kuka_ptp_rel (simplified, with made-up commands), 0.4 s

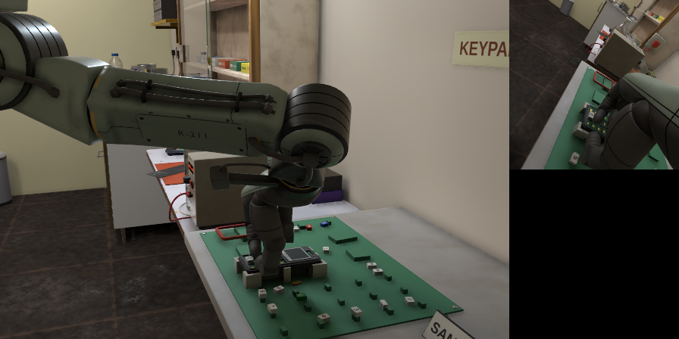R joints 13 8 77 39 -101 -107, 453 37 36, -4 8 -100, -12 99 8, 6, tips 22 38 129, 24 75 130, 8 52 89, -13 48 79. Torso joints 826. Base. Camera 397 -592 342, 7 96 -26, 100 -8 -1

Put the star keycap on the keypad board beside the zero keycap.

PTP_REL {A1 8.09, A2 5.45, A3 -8.42, A4 -0.19, A5 -3.72, A6 -10.25}
GRIP(6.1)
